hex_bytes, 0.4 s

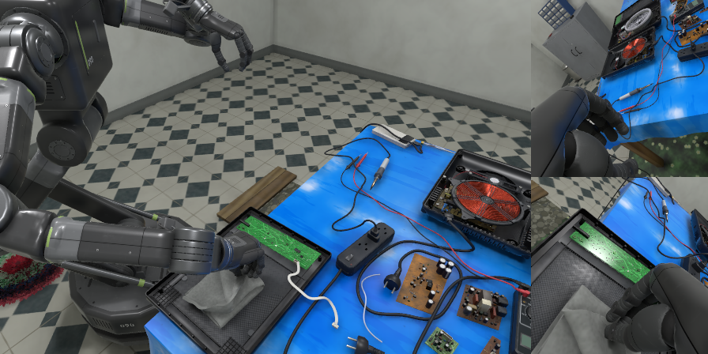R -56 625 454, 5 100 6, 63 -8 77, 0, tips 15 38 126, 21 54 127, 4 52 126, -13 49 122, -27 49 110. L -84 342 888, 17 98 -5, -96 17 24, 28, tips 15 -25 124, 21 -68 125, 4 -68 125, -12 -69 122, -28 -71 109. Camera 667, 0 63 78, 100 0 0

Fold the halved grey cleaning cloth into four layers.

8017E6741800800800FFF8138BB7AE7FA79E7D38087D57E5800800800800800800800800800800800800B47800800800800800800800800800800800800800800800
